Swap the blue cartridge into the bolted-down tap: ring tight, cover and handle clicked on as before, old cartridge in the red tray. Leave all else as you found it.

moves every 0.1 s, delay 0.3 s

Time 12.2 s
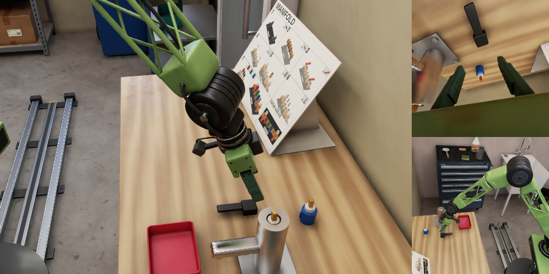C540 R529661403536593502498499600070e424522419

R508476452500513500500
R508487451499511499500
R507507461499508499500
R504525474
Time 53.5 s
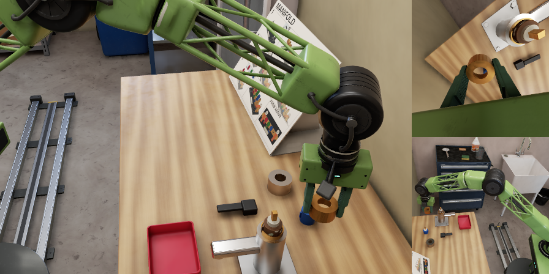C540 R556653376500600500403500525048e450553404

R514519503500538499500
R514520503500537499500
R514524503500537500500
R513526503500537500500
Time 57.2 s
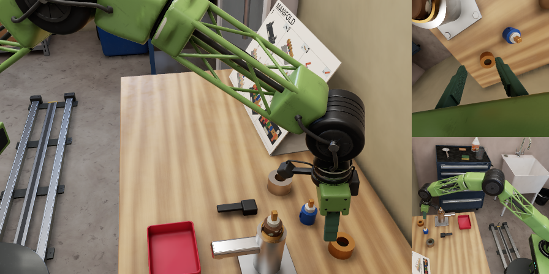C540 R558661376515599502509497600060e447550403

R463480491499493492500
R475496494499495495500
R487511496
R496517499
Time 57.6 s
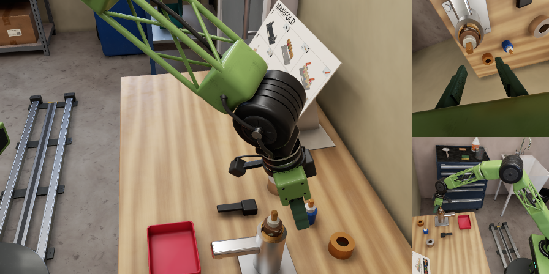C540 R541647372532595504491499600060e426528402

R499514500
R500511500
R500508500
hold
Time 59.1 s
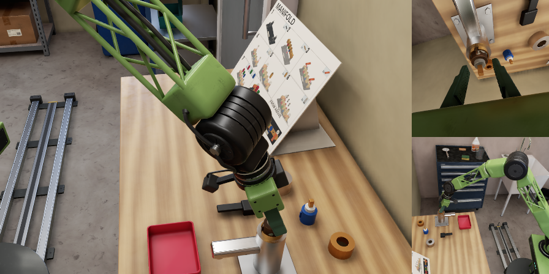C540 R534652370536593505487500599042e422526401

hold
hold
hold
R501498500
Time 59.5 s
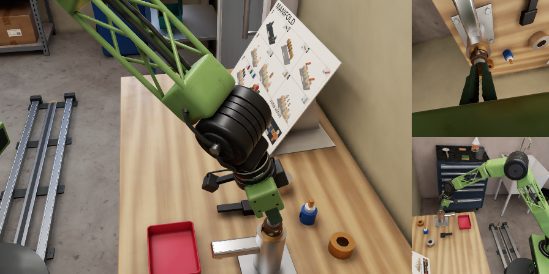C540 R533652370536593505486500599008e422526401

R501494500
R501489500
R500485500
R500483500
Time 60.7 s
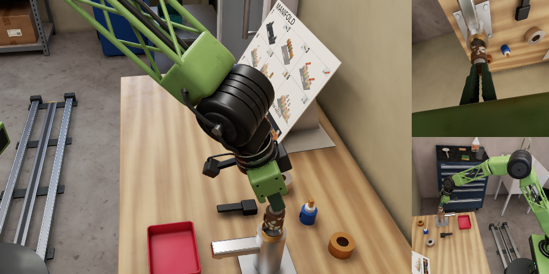C540 R534643370536593505487500599008e419523402

R469496503
R459505503
R454511504
R452514504
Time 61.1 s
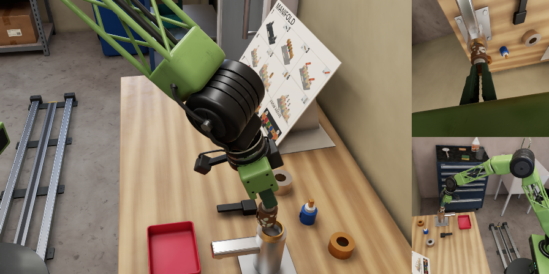C540 R529641371537593505487500599008e416520403

R453518505
R454521504
R458524504
R461526503
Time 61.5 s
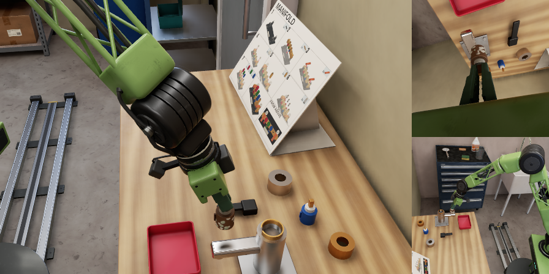C540 R509647373537593505487500599008e406513404

R469525503
R477522503
R486519502
R493516500
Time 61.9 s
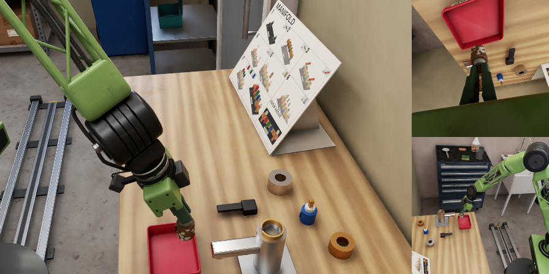C540 R491657375537593505487500599008e400510403

R497510500
R499505500
hold
hold
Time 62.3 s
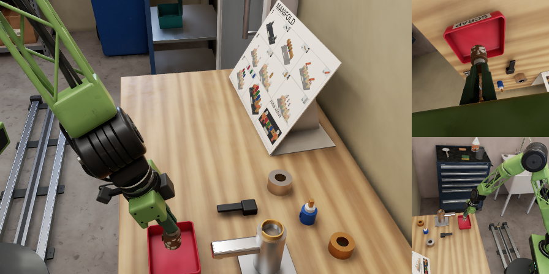C540 R486665376537593505487500599008e402511401

R500509500
R500517500
R501519500
R500514500
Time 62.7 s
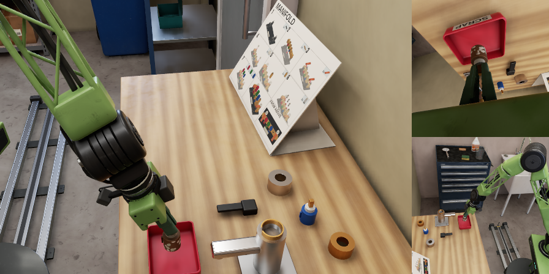C540 R486666376537593505487500599008e403512400

R500511500
R500509500
R500506500
R500504500
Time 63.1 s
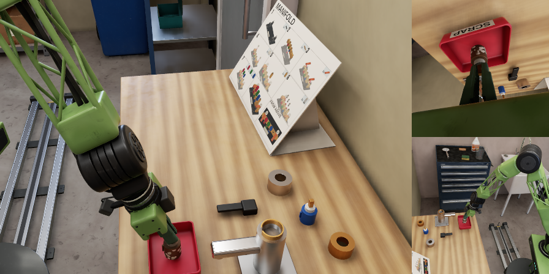C540 R486673376536593505486500599008e407515398

R500503500
R499502500
hold
R500501500
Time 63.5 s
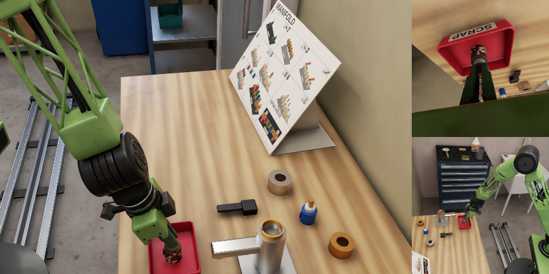C540 R486676376536593505487500599008e409517397

hold
hold
R500501500500500500526
hold
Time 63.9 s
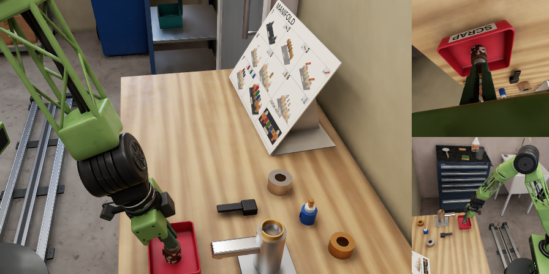C540 R486676376537593505487500599008e410517397

hold
hold
R501504500
hold
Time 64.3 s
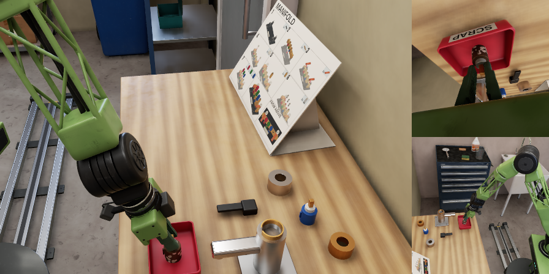C540 R486675375537593505487500599024e410517397

R501499500
R501491500
R507480502
R516471505
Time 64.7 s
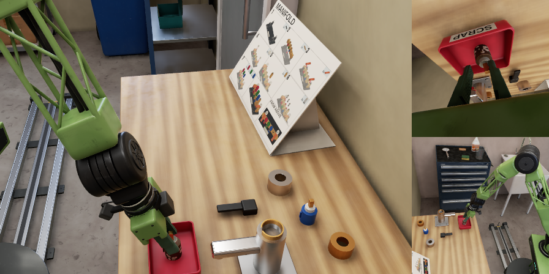C540 R485675375537593505487500599033e409517397

R528475510
R540484514500501500500
R547491516
R549495517
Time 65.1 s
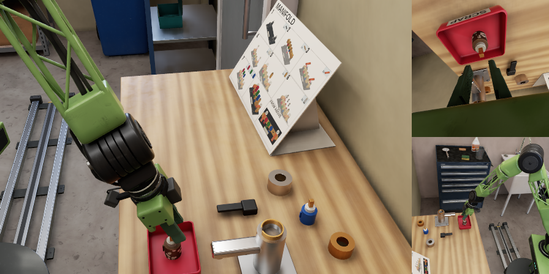C540 R490666377536593505487500599034e406514400

R549496517500501499500
R550498517
R550499517
R550500517
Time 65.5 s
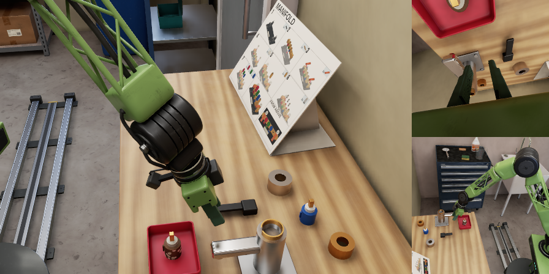C540 R510662384536593504487500599034e413517406

R549500517501501499500
R549501516
R547503516
R544505516500500499500
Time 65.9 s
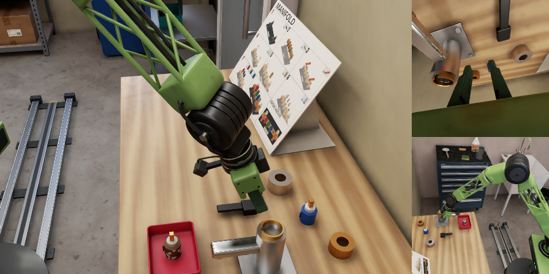C540 R532662391536593504488500599034e424525410

R538505513
R530505510
R520506506500501499500
R514506505
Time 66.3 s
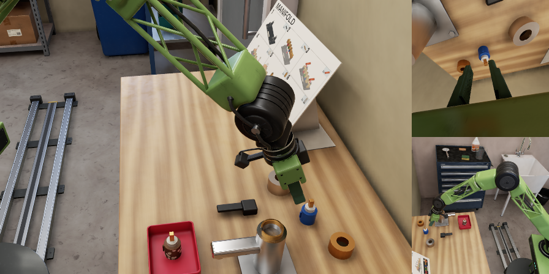C540 R552663397537593505489499599034e436535414

R509507503500500499500
R504507502
R501504500
R500502500
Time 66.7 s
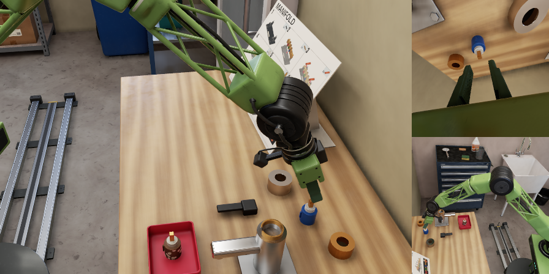C540 R560666400537593504490500599034e443541416

hold
hold
hold
R500509500
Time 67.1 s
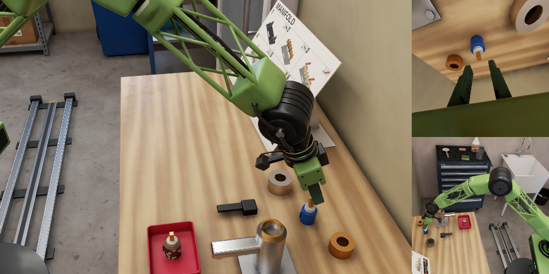C540 R561668400538592504490500599034e444543416

R500517500
R500519500
R500514500
R500510500
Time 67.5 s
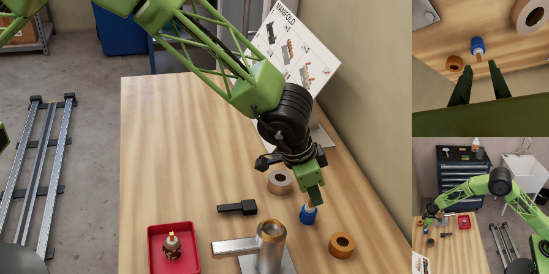C540 R561670400538592504490500599034e445543415

R500508500
R500504500
hold
hold
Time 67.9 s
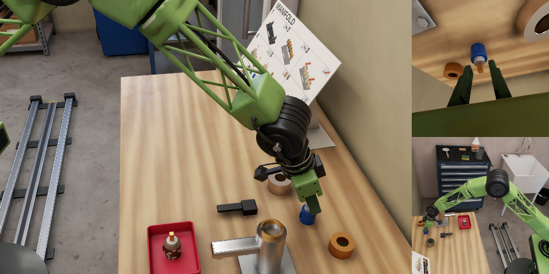C540 R561676400538592504490500599034e447546415

hold
R500500500500499500466
hold
hold
hold
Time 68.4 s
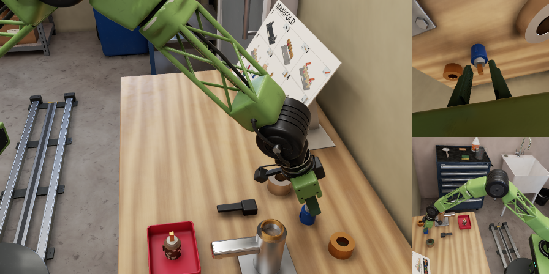C540 R561677400538592504490500599034e448547415

hold
hold
R500498500
R499491500
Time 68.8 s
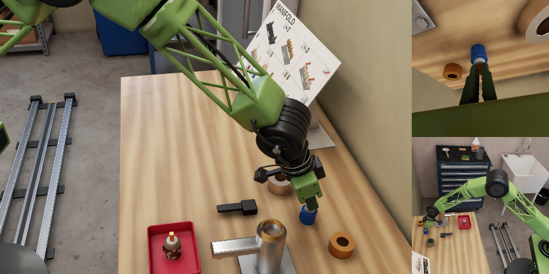C540 R561677400538592505489500599008e448547415

R498480499
R494468493
R488460486
R481458479
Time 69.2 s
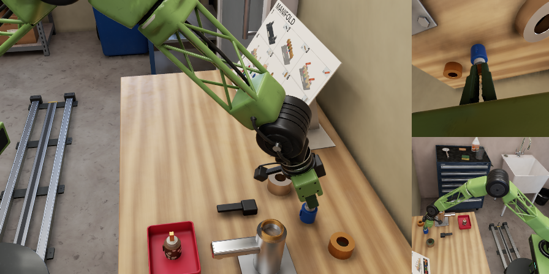C540 R561674400538592505489500599007e447546415

R477460475500499500500
R475463471
R474466470
R472468468500499501500
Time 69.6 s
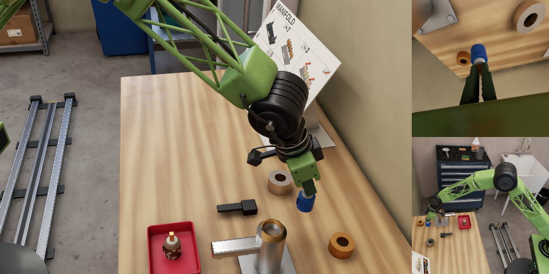C540 R555657393538592505489500599007e438537413

R471473468
R473482470
R478492475
R486503483
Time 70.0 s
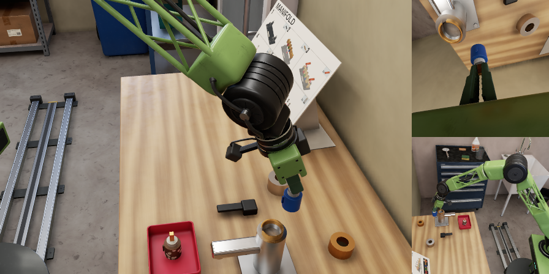C540 R543643380538592505487500599007e425526407

R492511491
R497513497
R499510499
R500505500
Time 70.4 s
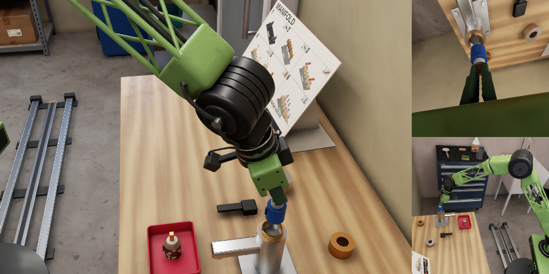C540 R534641371538592505487500599007e418522402

hold
hold
hold
R500501500
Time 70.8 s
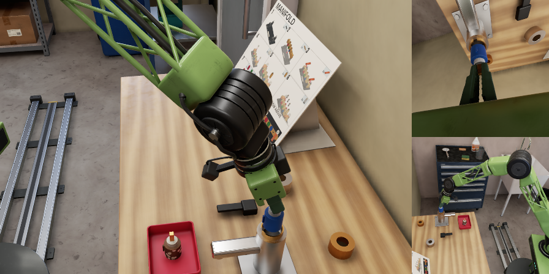C540 R534645370537593505487500599007e419523401

R500502499499500499500
R500503499
R500504500
R500506500
R500506500
